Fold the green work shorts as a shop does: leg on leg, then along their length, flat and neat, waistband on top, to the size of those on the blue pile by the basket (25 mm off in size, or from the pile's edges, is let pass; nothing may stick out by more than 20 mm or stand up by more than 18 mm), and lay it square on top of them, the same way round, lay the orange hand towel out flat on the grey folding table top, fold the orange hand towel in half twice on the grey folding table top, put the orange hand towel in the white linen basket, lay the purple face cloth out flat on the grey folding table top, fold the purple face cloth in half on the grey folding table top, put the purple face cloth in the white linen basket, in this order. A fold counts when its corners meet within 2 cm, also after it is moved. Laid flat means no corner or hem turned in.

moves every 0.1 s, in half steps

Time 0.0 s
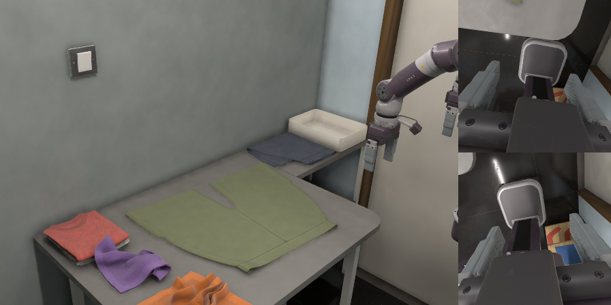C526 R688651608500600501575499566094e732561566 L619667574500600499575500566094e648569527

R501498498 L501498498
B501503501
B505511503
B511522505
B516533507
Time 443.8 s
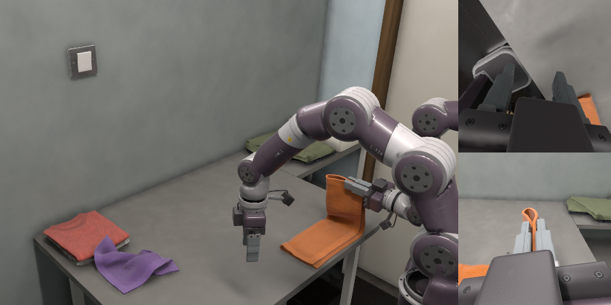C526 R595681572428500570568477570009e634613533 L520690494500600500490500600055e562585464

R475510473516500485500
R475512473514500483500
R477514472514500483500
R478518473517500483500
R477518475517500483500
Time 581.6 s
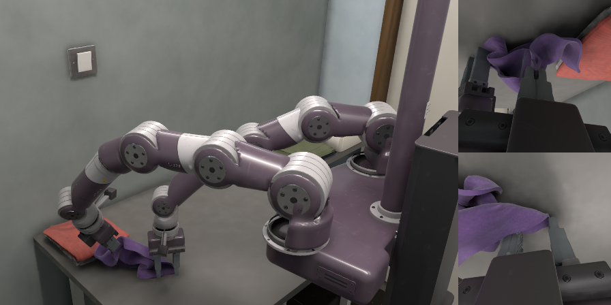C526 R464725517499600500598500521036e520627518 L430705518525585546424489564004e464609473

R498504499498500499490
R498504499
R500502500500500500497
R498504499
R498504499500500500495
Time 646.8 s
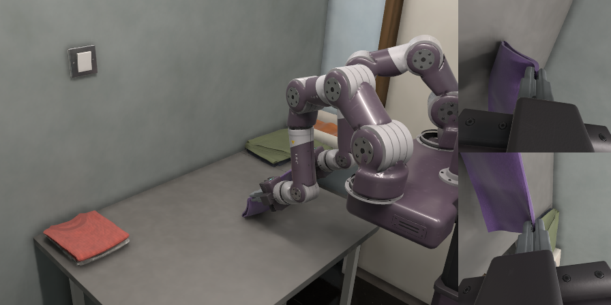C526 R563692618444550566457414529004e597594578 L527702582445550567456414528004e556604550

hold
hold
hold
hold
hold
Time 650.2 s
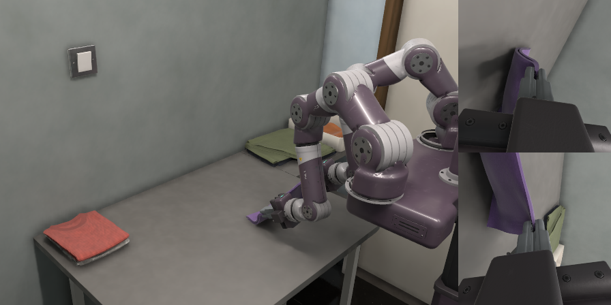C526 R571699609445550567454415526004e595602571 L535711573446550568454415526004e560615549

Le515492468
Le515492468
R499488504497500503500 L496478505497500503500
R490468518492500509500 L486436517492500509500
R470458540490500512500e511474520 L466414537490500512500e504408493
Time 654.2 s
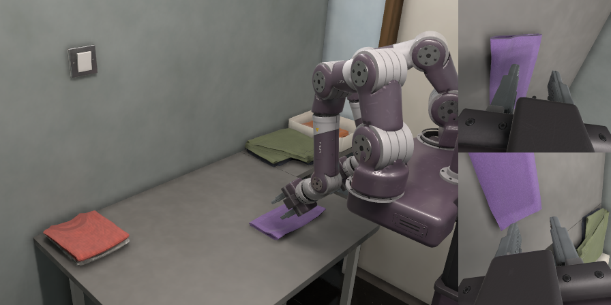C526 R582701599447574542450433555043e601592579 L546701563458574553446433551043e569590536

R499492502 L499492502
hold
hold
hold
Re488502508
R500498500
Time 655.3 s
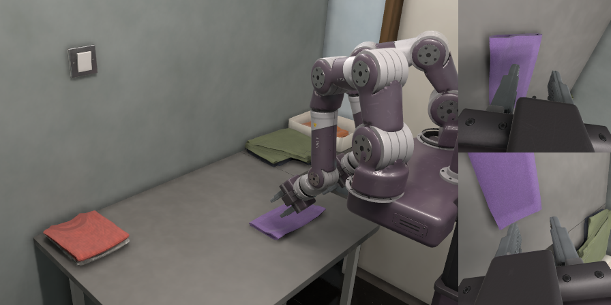C526 R582700600450577540448436557043e601588581 L545700564460577550444436553043e568586535

R491490508483500486500 L491490511483502486500
R490492512482500482500 L488490511480502483500
R487494512481498479500 L487492512479500482500
R484496513480498477500 L485494514479500482500
R484498515480500477500 L486498517477500480500
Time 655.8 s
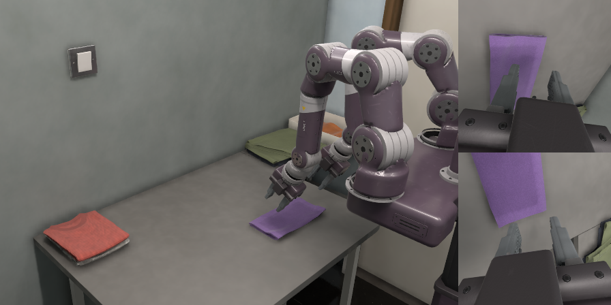C526 R578698604464590526438456565043e603578586 L542698567474589536436456563043e564578535

R483504517480500477500 L483502520476500482500
R481508516480500477500 L485508521476500482500
R484512513486500480500 L489512519481500486500
R488512508490500487500 L494512513485500490500
R490512505494500489500 L495512512488500492500
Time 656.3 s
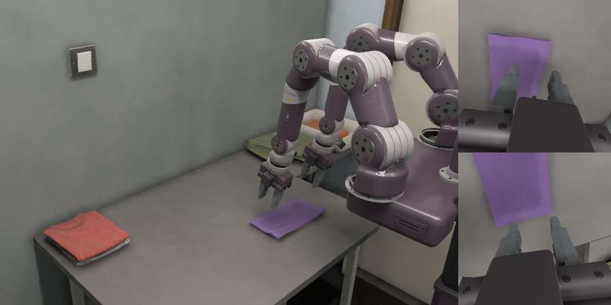C526 R573701608482597512432478570043e601578590 L538701572488598518431478569043e557578543

R492510506494500489500 L494510513490500494500
R492514503492500491500 L497512513492500493500
R489518504492500491500 L500516513492500493500
R495520503494500492500 L498520506491500495500
R499522504495500490500 L493522502490500496500
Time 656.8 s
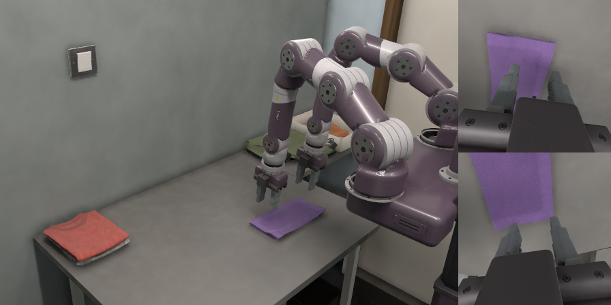C526 R571705609490599505430489571043e593581596 L537706575495599510430489571043e550581552

R496524505496500489500 L493524505490500496500
R495538503496500489500 L496538507488500495500
R496548502495500490500 L498548506490500494500
R499544502495500493500 L499542502494500495500
R499530502495500496500 L500530500497500497500
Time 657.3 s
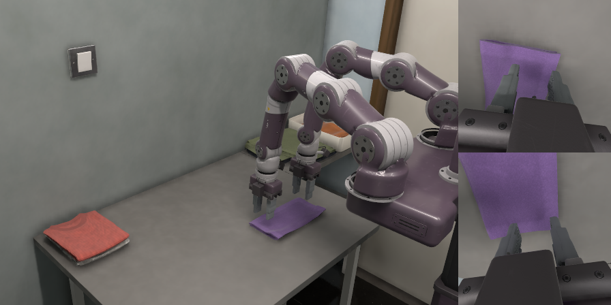C526 R570716610500600501429499571043e589592598 L536716576500600500430500571043e548592556

R501514498 L500514500
L501502498
hold
hold
R500510500 L502510501
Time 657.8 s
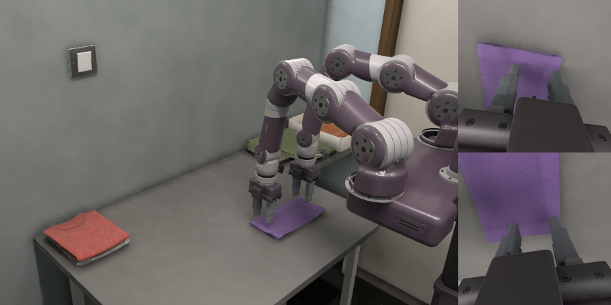C526 R570718610501600500430501571043e589595598 L535718576500600500430500571043e548595556

R500524500 L502524501
R500530500 L501530498
R500526500 L500526500
R501514498 L501516498
hold
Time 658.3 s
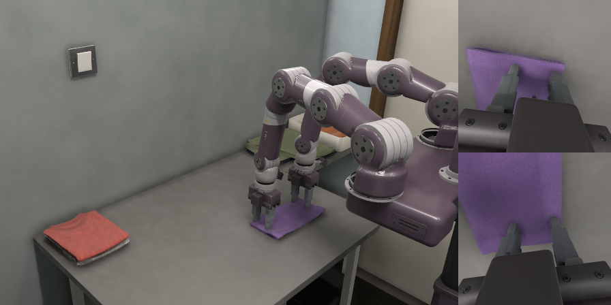C526 R570724611501600500430501571043e588601599 L535725576500600500430500571043e547601557

R503498497500500500497 L503498497500500500497
L501498498
R501500498
hold
hold
hold
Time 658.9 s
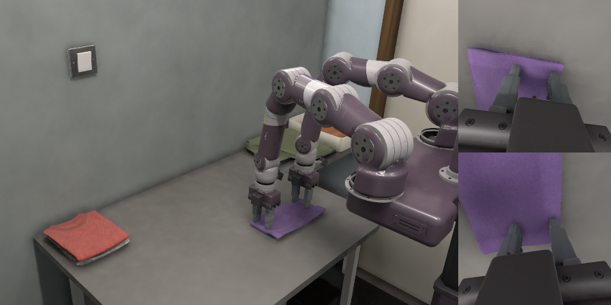C526 R570724611501600500430501571040e588601599 L535725576500600500430501571040e547601557

R501502498502500501503 L501500498500500500503
L501502498
L501504498
R501502498500500500497 L501504498500500500497
hold
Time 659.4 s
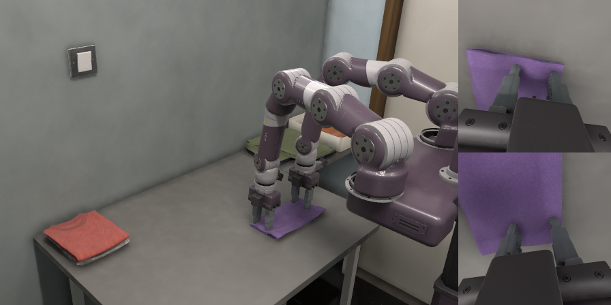C526 R570725611500600500429500571040e588601599 L536725576501600500430501571040e547602557

R501502498
hold
R501504498500500500497 L501502498502500501497
hold
R505502497500500500494 L505502497500500500495
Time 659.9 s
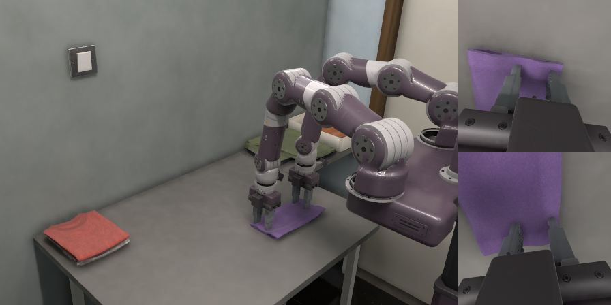C526 R570725610500600500429500571031e588601599 L536725576500600500430500571032e547602557

R507502495 L507504495
R505504494500502500496 L505502494500500500495
R505504494 L507502492
R508502494498500499494 L507504492500500500495
R508504494
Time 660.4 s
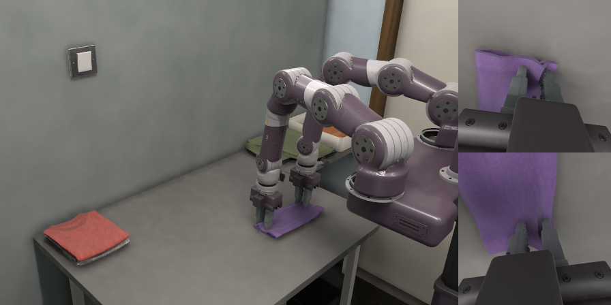C526 R571725610500600500430500571022e588600599 L537725575500600500430500571023e548601557

R508504494500500500496 L505504494498500499495
R507504492 L507504492
R507504492498500499494 L507504492500500500494
R508504494 L507502492
R508504494500500500494 L505504491498500499495
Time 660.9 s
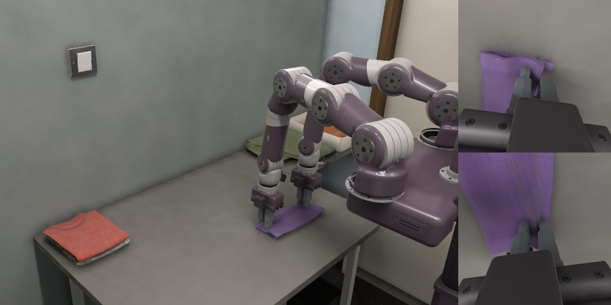C526 R572725609500600500430500571012e588600599 L538725575500600500430500571012e548601557

R508504494 L505504491
R505504494 L505504491500500500494
R507504492 L507504492
R509504492500500497494 L507504492498500499495
R509504492 L508504491498500499495
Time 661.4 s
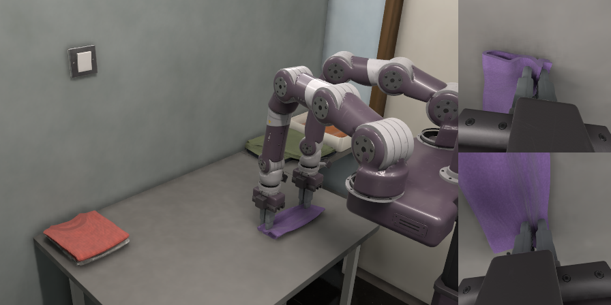C526 R573724608500600500430500571010e588600598 L539725574500600500430500572010e548600557

R508504494498500499495 L505504491500500500495
R505504494500500500495 L504502493
R503504497500498500495
L502504494
hold
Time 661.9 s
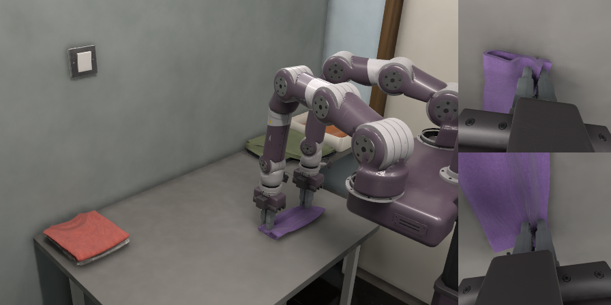C526 R573724607500600500430500571009e588599598 L539725573500600501430499572010e548600557

hold
R504490495 L504492493498498499500
R507476492 L506478490
R508460491 L509460489497498500500
R508446494500500500500 L508446494497500500500
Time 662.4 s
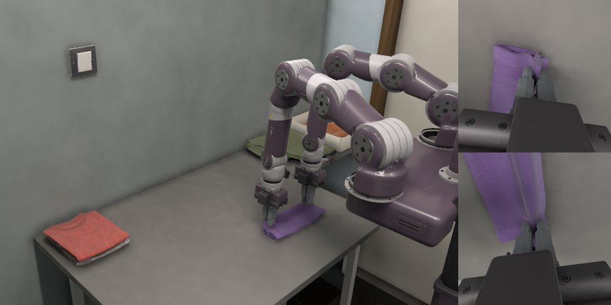C526 R574718606500600500430500571008e589595597 L540719572500600500430500571009e549595557

R507436498502504501500 L502436504499504502500
R507432504502510501500 L497432516499508502500
R509432508500516500500 L494432529500516503500
R511436509500520500500 L491436538500522506500
R512442508502524501500 L492440540500524506500
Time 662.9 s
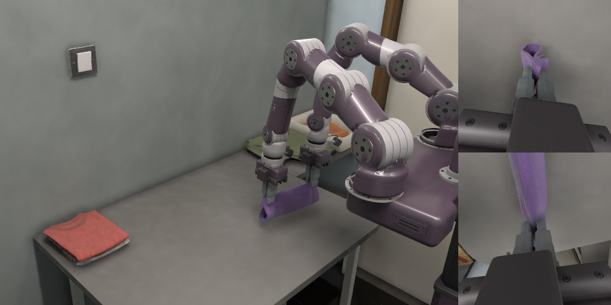C526 R576701608499600501439498579008e594578596 L538702579497600500439498580009e553581554

R516448503502526501500 L494446537502524504500
R520452501503526500500 L498452536503526505500
R521454500503528500500 L499454538503526505500
R521456497504528501500 L500456540503528505500
R520460496504528501500 L503458539503528505500
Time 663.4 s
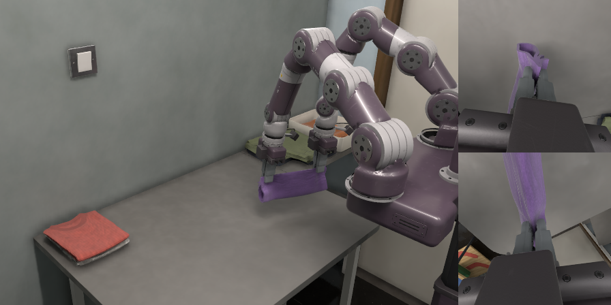C526 R582688608498600504460495592008e601566593 L538689589493600504461493592008e558574553

R517464496503528500500 L503462539505528507500
R515466497503528500500 L503466539505528507500
R515468497503528500500 L506468539505528504500
R514470496503528500500 L507468541505526504500
R514472496503528500500 L507470541505526504500
